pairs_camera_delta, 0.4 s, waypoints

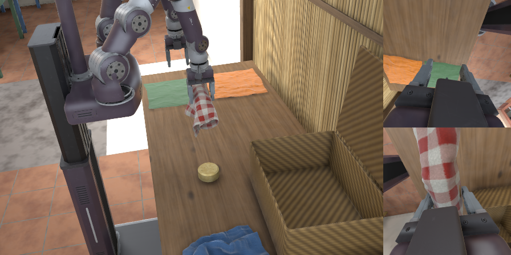R 39 -113 1523, 8 83 55, 99 -15 7, 71. L -58 -282 1729, 7 84 55, -99 13 -8, 69. Base. Camera 1011, -8 -84 -54

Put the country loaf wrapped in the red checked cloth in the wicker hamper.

R: position x=+0 y=+0 z=+0 grip=-2 | L: position x=+0 y=+0 z=+0 grip=-1 | base forward=+4 left=-16 turn_left=+0.0
